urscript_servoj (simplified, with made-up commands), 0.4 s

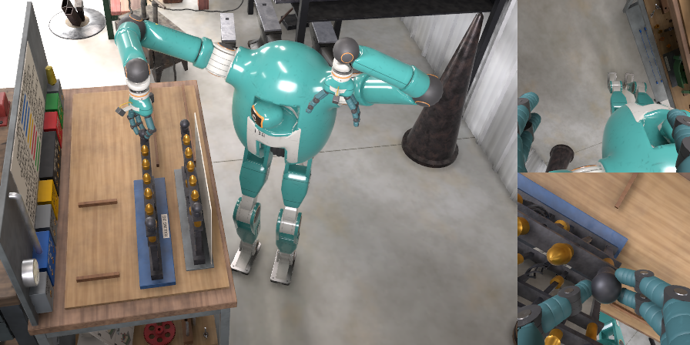R joints 127 93 -98 102 -66 95 -26, 419 -363 1149, 6 1 -100, -50 -87 -4, 21, tips 0 -19 143, 12 19 146, -12 20 146. L joints 131 80 -65 112 -42 113 -15, 276 207 1276, 0 0 -100, 0 -100 0, 126, tips 0 75 145, 12 -74 147, -12 -74 147. Torso joints 474. Base. Camera 1637 293 2446, -66 -15 -73, -28 96 6
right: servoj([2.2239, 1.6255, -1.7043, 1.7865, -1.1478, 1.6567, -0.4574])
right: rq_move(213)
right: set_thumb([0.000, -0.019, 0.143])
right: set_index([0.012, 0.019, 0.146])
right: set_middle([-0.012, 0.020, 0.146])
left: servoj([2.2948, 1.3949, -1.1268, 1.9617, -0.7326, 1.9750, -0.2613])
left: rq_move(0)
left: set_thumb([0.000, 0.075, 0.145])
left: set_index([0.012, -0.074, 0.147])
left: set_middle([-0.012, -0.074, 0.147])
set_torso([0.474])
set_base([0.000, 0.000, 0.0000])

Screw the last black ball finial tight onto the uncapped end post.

right: servoj([2.3074, 1.6055, -1.7857, 1.7888, -1.1615, 1.6692, 0.4432])
right: rq_move(243)
right: set_thumb([0.000, 0.006, 0.131])
right: set_index([0.012, -0.003, 0.137])
right: set_middle([-0.012, -0.003, 0.137])
left: servoj([2.3052, 1.3972, -1.1225, 1.9611, -0.7279, 1.9802, -0.2565])
set_torso([0.472])
